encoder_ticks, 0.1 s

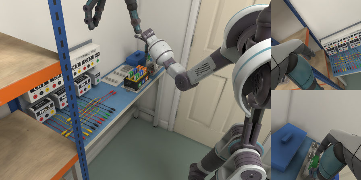R joints 35 19 35 83 -32 -92 60, 561 -776 915, 9 -3 -100, -27 -96 1, 23, tips 22 27 153, 22 88 154, 9 54 83. L joints 5 144 33 127 113 -52 63, 495 151 1451, 0 0 -100, -100 0 0, 119, tips 21 14 152, 30 -130 154, 6 -130 154. Torso joints 559. Base. Camera 273 730 1651, 20 -79 -58, -96 -28 4
2441,2263,2446,2994,1679,997,2731,23,22,27,153,22,88,154,9,54,83,2101,3685,2425,3490,3329,1454,2767,119,21,14,152,30,-130,154,6,-130,154,559,0,0,2048

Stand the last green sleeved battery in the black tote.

2444,2265,2445,2998,1679,991,2726,8,23,43,150,24,73,151,9,55,80,2101,3685,2424,3490,3329,1454,2767,119,21,13,152,30,-130,154,6,-130,154,559,0,0,2048
